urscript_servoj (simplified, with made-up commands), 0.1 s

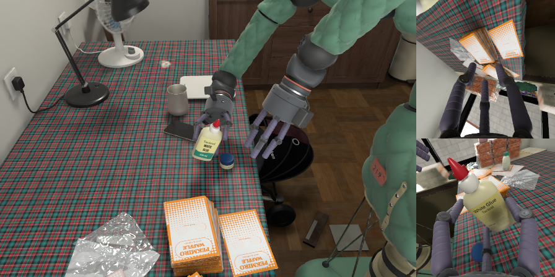R joints 27 61 8 75 59 71 12, 598 -152 119, 18 95 -24, 94 -10 33, 81. L joints -36 39 8 114 103 -47 17, 499 -14 215, 47 27 -84, -86 -7 -50, 42. Torso joints 237. Camera 608 555 722, 0 -77 -64, -100 1 -1
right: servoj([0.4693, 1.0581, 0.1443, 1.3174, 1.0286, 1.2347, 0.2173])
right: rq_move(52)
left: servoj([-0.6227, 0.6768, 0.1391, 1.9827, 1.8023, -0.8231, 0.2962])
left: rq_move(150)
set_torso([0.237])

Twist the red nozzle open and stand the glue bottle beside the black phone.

right: servoj([0.4695, 1.0583, 0.1443, 1.3171, 1.0291, 1.2357, 0.2167])
right: rq_move(67)
left: servoj([-0.6131, 0.7184, 0.0193, 1.8785, 2.0993, -0.7185, -0.3368])
left: rq_move(143)
